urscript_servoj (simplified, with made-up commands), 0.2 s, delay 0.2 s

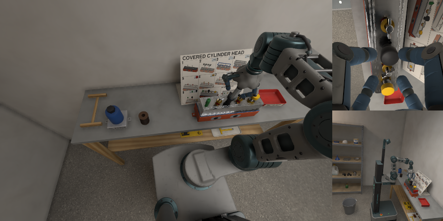R joints 87 -79 -16 120 15 66 26, 349 -252 220, 14 -13 -98, 65 -73 19, 54, tips 0 -37 157, 37 0 158, 0 36 157, -36 0 157. Torso joints 589. Base. Head -10 58. Camera 8 151 696, 52 -9 -85, -17 -99 0
servoj([1.5158, -1.3770, -0.2710, 2.0959, 0.2611, 1.1434, 0.4540])
rq_move(170)
set_thumb([0.000, -0.037, 0.157])
set_index([0.037, 0.000, 0.158])
set_middle([0.000, 0.036, 0.157])
set_ring([-0.036, 0.000, 0.157])
set_torso([0.589])
set_base([0.000, 0.000, 0.0000])
set_head([-0.1732, 1.0140])

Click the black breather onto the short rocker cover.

servoj([1.4774, -1.6507, -0.4563, 2.0944, 0.7095, 1.2915, 0.3112])
set_index([0.036, 0.000, 0.157])
set_base([0.000, 0.000, 0.0003])
